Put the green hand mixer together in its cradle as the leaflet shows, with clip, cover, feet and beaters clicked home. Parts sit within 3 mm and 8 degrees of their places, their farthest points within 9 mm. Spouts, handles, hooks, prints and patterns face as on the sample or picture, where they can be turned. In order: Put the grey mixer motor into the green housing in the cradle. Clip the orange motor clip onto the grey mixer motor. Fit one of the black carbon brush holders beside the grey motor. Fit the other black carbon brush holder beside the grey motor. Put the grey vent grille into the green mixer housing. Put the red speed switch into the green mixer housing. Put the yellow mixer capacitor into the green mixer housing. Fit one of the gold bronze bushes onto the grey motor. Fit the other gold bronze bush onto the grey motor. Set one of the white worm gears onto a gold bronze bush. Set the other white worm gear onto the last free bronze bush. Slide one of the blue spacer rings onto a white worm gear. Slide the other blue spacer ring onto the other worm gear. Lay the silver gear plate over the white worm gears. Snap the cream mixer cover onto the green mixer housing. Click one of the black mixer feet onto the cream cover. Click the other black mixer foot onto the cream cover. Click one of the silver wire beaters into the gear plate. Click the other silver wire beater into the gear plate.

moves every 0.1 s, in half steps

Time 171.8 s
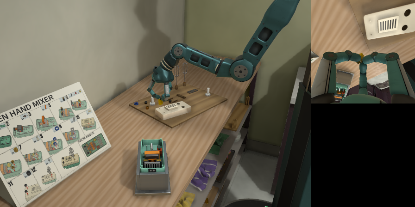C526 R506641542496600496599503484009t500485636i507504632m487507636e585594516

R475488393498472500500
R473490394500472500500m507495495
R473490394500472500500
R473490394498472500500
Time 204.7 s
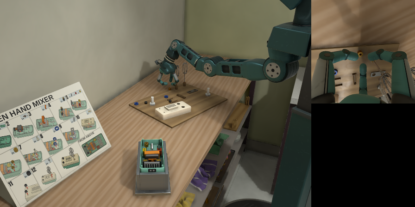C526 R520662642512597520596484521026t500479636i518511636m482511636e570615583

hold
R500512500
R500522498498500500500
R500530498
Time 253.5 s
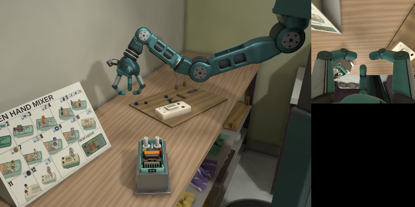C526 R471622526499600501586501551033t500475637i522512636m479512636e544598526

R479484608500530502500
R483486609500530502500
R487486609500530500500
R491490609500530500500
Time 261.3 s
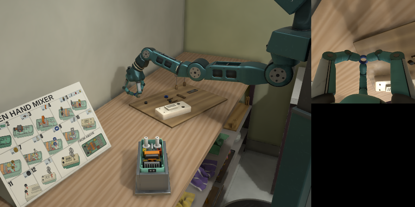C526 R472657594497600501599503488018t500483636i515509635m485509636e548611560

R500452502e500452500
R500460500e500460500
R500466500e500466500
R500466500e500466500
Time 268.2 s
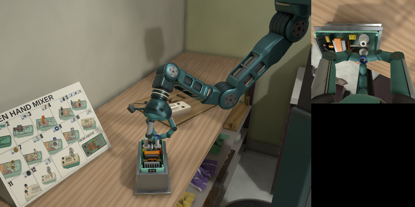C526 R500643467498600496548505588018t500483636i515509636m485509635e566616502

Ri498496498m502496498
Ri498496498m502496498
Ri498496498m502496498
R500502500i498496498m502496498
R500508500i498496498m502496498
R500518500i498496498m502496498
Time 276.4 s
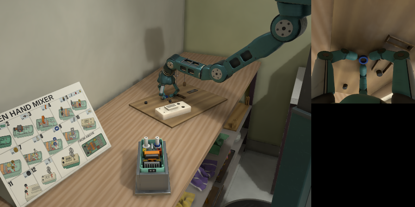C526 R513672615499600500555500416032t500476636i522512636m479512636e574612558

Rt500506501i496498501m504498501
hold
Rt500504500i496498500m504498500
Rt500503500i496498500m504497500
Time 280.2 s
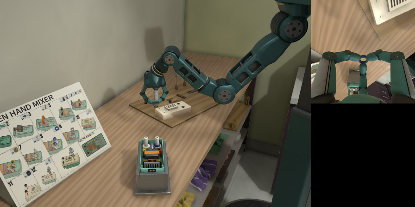C526 R498640528499600500593501462018t500483636i516509636m485509636e568620520

R483484393498478500500i497497498m503497498
R483488393498478500500i497497498m503497498
R481490391498478500500i497497498m503497498
R481492391500478502500i497497498m503497498
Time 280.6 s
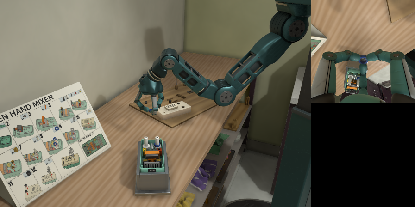C526 R494637505499600500597501477018t500483636i516509636m485509636e565617510

R483492391500478502500i497497498m503497498
R485494391500478500500t500503498i497497498m503497498
R487494391498480500500i497497498m503497498
R493496390498480500500i497496498m503497498
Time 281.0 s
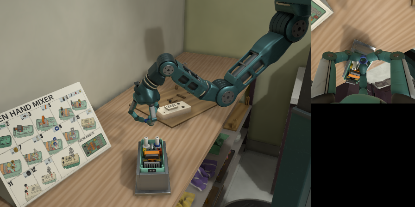C526 R491636482499600500600501493018t500483636i516509636m485509636e563612499

R495500398500482502500i497496498m503497498
R500508432500488502500i497496498m503497498
R500518470i497496498m503497498
R500520494i497496498m503497498
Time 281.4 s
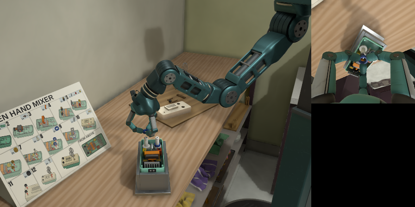C526 R490637467498600500600502502018t500483636i516509636m485509636e563609492

R500518502i497496498m503497498
R500510502i497496498m503497498
Ri497496497m503497498
Ri497496497m503497498
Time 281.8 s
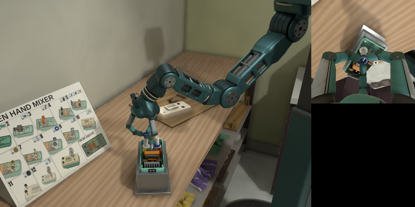C526 R490640467498600500600502502018t500483636i516509636m485509636e563610492

Ri497496497m503497498
Ri497496498m503497498
R500506500i497496498m503497498
R502514500502498500500i498496498m503497498
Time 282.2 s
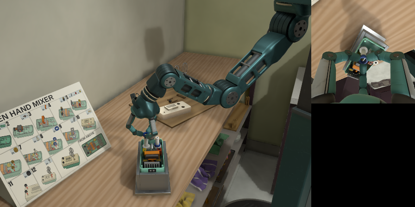C526 R490640467498600500600502502018t500483636i515509636m485509636e564610492

R502518500i497496498m502497498
R500516500i497496498m502497498
R500510500i497496498m502496498
Ri497496498m503496498
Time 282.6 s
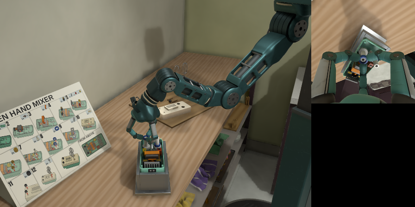C526 R490643467498600501600502503018t500483636i516509636m485509636e564611492

Ri497496498m503496498
Ri497496498m503496498
Ri497496498m502496498
Ri497496498m502496498
R500500500i497496498m502496498
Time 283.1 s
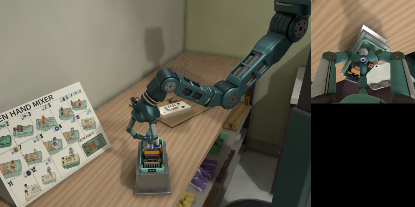C526 R490643467498600501600502503018t500483636i516509636m485509636e565611492

R500508500i497496498m502496498
R500516500i497496498m502496498
R500522500i498496498m502496498
R500524500i498496497m502496498
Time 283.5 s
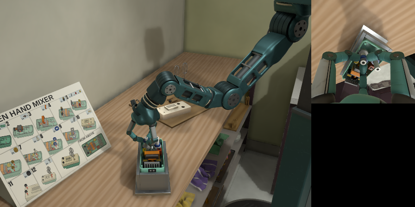C526 R490646467498600501600502503018t500483636i516509636m485509636e565612493

R502524500i497496497m502496498
R500520500t500502499i498497499m502497499
R500512500t500501500i499499500m501499500
Rt500499500i500500501m499500500
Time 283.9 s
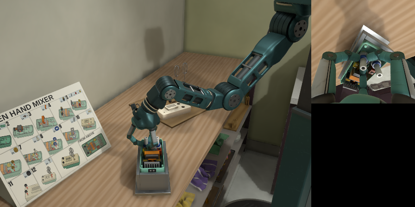C526 R490650467498600501600502503019t500483636i516509636m485509637e566613493

Ri501501500
Rt500498499i502501499m498501499
Rt500497499i502501499m498501499
Rt500497500i502501500m498501500
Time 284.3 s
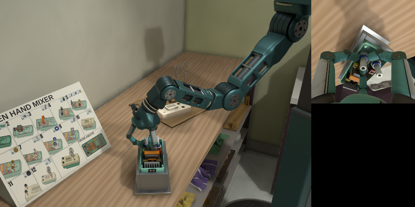C526 R490650467498600501600502503023t500481636i518510636m483510636e566613493

hold
hold
Rm499501500
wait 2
R500484500t500495500i504502500m494504501
R500466500t500492500i507504500m490506501
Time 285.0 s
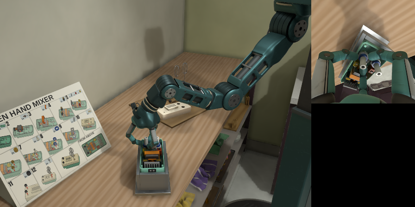C526 R490648467498600501600502503031t500476636i520512636m479512636e566613493

R500446500m492505501
R501436508500502500500m496502500
R499442542500514500500
R495458580500526500500m501500500
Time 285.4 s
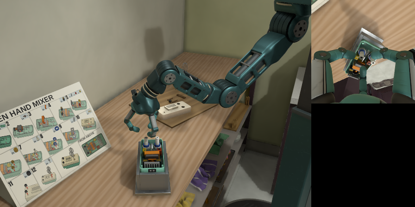C526 R490637472498600501600502496043t500471636i525515636m474515637e563610493

R497478604500534498500
R501488612500536498500
R507492612500538498500
R513494609500538500500
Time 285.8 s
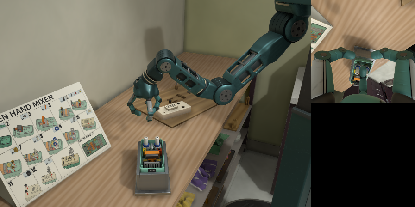C526 R490634492499600500596501474042t500471636i526515636m474515637e562612502

R517494609500538500500
R519496607500538500500
R521496603500538498500
R523498603500538498500
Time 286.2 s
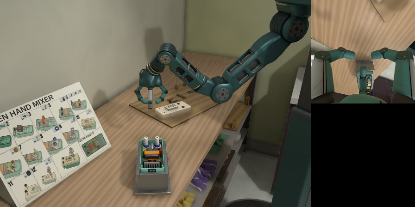C526 R495633517499600500584501445042t500471636i526515636m474515637e563615512

R524498599500538500500
R526498597500538500500
R528500596500538498500
R528500594500538498500
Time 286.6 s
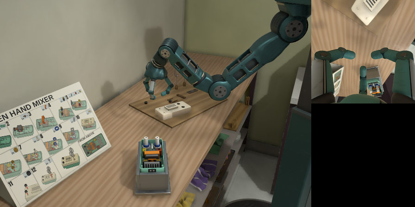C526 R500633538499600499565500424042t500471636i526515636m474515637e564616521

R530500592502540500500
R532502590502540500500
R534502590500538498500
R534502588500538498500
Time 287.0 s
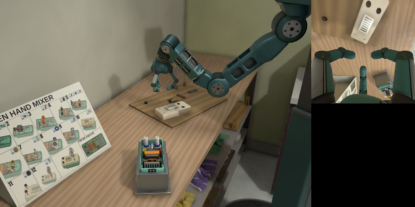C526 R507633557499600499541500409042t500471636i526515636m474515637e565617529

R534502586500538500500
R537502584500538500500
R539502582500538500500
R541504582500538500500
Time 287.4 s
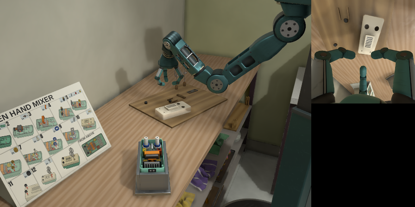C526 R514633572499600499518499402042t500471636i526515636m474515637e567616538

R541504582500538498500
R543504581500538498500
R543506579500538500500
R543506579500538500500
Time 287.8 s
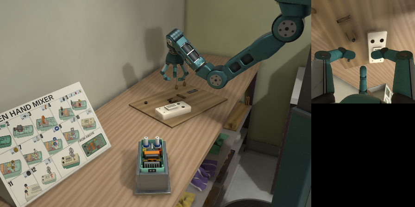C526 R522635589499600499491499400042t500471636i526515636m474515637e569615547

R545506579502540500500
R545506579502540500500
R545508579500538500500
R547508579500538498500
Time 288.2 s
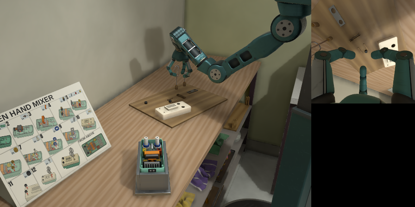C526 R533636608499600499460499408042t500471636i526515636m474515637e572612556

R549510579500538498500
R551510579500538500500
R555512579500538500500
R557514576502538500500
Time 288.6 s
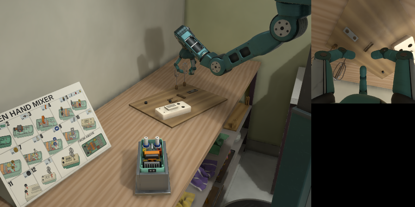C526 R544639624499600499436498423042t500471636i526515636m474515637e575607566

R561520572502538498500
R560530566502534498500
R547556549502526498500
R528582528502516500500
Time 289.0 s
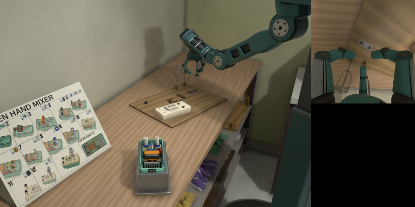C526 R555648636500600499421500439042t500471636i526515636m474515637e580603574

R511592509
R502584502
R500564498
R500542498
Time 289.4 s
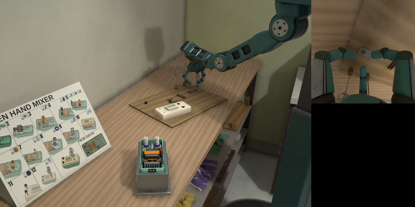C526 R556664637500600500420500440042t500471636i526515636m474515637e582605574

R500522498
hold
hold
hold
R500514498
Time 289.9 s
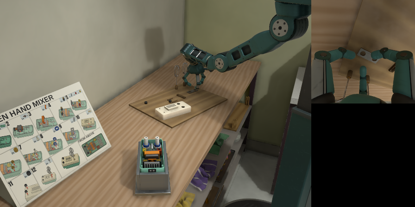C526 R556665637500600500420500440042t500471636i526515636m474515637e582606573

R500526498
R500532500
R500528500
R500518500
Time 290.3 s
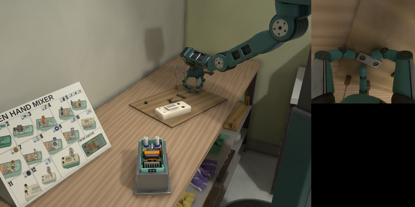C526 R556670637500600500420500440042t500471636i526515636m474515637e581605574

hold
hold
Rt500503500i498499500m502499500
Rt500505500i496498500m504498500
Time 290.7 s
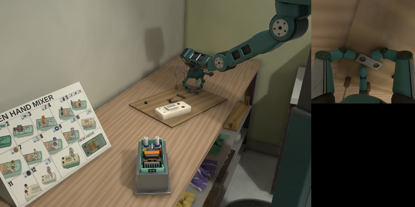C526 R556672636500600500420500440040t500472636i525514636m475514636e581605574

hold
Rt500504500i496498500m504498500
Ri496498500m504498500
Rt500502500i496498500m504498500
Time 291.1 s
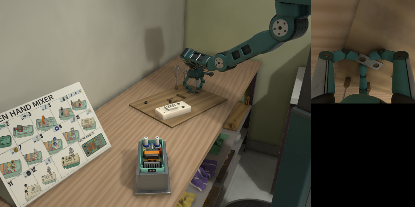C526 R556672636500600500420500440031t500477636i521512636m479512636e581605574

Rt500503500i496498500m504498500
Rt500503500i501500500m500500499
Rt500504500m500500499
Rt500500499i497498498m503498498
Rt500500498i494497497m506497497
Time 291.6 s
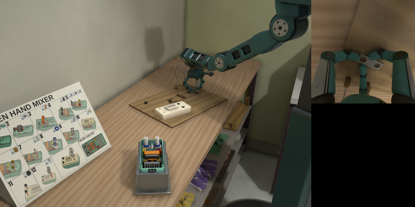C526 R556672636500600500420500440028t500480636i520512636m480511636e581605574

hold
R500498500
R500488500m505497498
R500474500
R500466500
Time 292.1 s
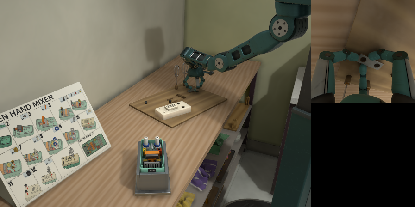C526 R556669637500600500420500440028t500480634i520512636m480512637e582606573

R500468500
R500480500
hold
hold
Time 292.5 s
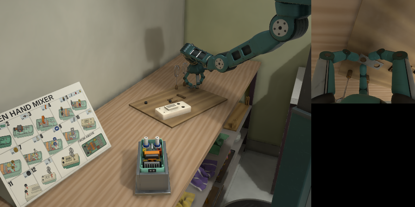C526 R556665636500600500420500440028t500480634i520512636m480512637e582606573

hold
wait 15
R500488500
R500476500
R498468498500498500500
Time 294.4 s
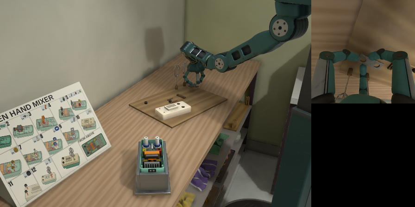C526 R556662637500600500420500440028t500480634i520512636m480512637e582606573

R491466491500494500500
R468468470500484500500
R447472447498472500500
R436476432498464500500
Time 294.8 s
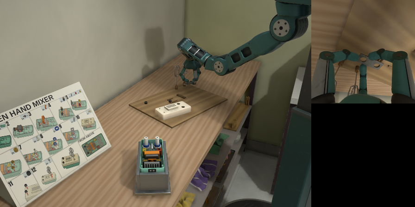C526 R548656629500600500430499429028t500480634i520512636m480512637e580608569

R437478426498462500500
R443478424498462500500
R449480421498462500500
R451482419498462500500
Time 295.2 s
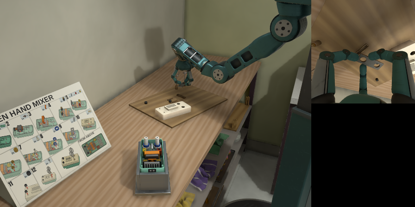C526 R537651613500600499452499413028t500480634i520512636m480512637e576614559

R453482419500462502500
R455482419500462502500
R457482421498462500500
R457482421498462500500
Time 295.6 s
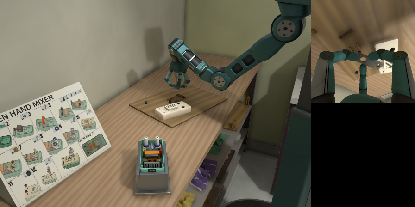C526 R527647596500600499477499403028t500480634i520511636m480512637e574618550

R457484421498462500500
R457486421498462500500
R457486421498462500500
R459486420500462500500
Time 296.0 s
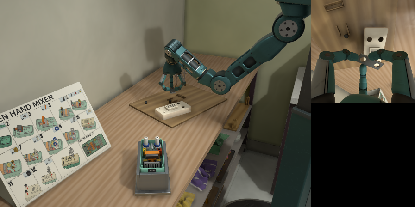C526 R518644579500600498505498400028t500480634i520511636m480512637e572619541

R459486418500462502500
R461488418498462502500
R463488418498462500500
R463488416498462500500
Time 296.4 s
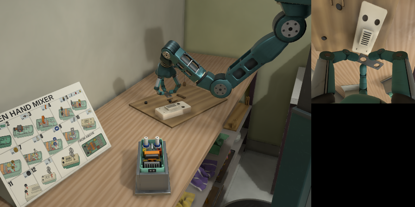C526 R510642562501600498532498405028t500480634i520511636m480512637e569620534

R464488414498462502500
R466488412498462502500
R468490412500462500500
R468490410500462500500
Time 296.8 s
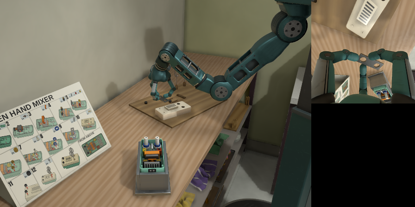C526 R503640544501600498557498418028t500480634i520511636m480512637e567619526

R470490408498462502500
R470490406498462502500
R472490406500462500500
R474492403500462500500
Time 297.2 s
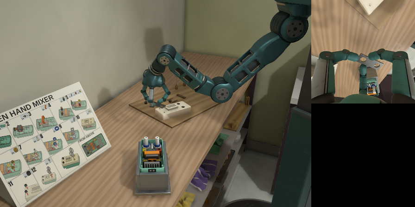C526 R497638526501600498575498434028t500480634i520511636m480512637e565617517

R476492401498462502500
R477494399498462502500
R479494397498462502500
R481494395498464502500
